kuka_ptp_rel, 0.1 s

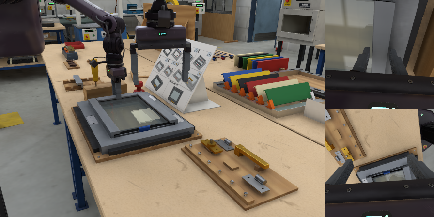R joints 133 58 -129 129 -76 16 81, 376 -244 268, 0 0 -100, -96 26 0, 110. L joints 84 57 -113 108 -63 -11 138, 406 256 64, 0 -2 -100, 0 100 -2, 40. Torso joints 850. Base. Camera 96 -838 452, 40 84 -37, 90 -43 0

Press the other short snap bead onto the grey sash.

L: PTP_REL {A1 0.65, A2 0.45, A3 0.39, A4 0.73, A5 -0.90, A6 0.29, A7 0.36}
